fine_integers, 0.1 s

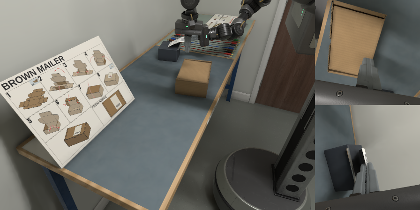R 590 -212 121, 92 35 -17, 17 2 98, 0. L 526 68 178, 0 0 -100, 100 9 0, 0. Base. Camera 339 984 566, 27 -75 -60, -94 -33 -1
59027,-21188,12121,11586,16021,13949,18,52555,6768,17832,-21220,-23136,-3,0,0,0,0

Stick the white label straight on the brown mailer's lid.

56095,-18854,13999,11578,16015,13970,0,52543,6734,17834,-21221,-23135,-4,0,1,0,-3
